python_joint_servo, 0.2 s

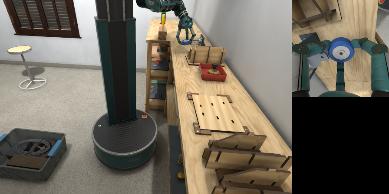R joints -115 23 66 -49 -85 -82, -15 458 907, 8 19 -98, -91 -38 -15, 50, tips 0 -31 151, 30 17 152, -30 17 152. Torso joints 830. Base. Camera 1006 -196 1244, -78 28 -56, 33 95 3
arm.servo_j([-2.001, 0.399, 1.152, -0.853, -1.475, -1.436])
arm.gripper.move(0.050)
arm.move_thumb(0.000, -0.031, 0.151)
arm.move_index(0.030, 0.017, 0.152)
arm.move_middle(-0.030, 0.017, 0.152)
torso.move(0.830)
base.move(0.000, 0.000, 0.000)

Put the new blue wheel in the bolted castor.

arm.servo_j([-1.975, 0.439, 1.104, -0.807, -1.481, -1.481])
arm.gripper.move(0.035)
arm.move_thumb(0.000, 0.004, 0.132)
arm.move_index(-0.015, -0.007, 0.120)
arm.move_middle(0.015, -0.009, 0.119)
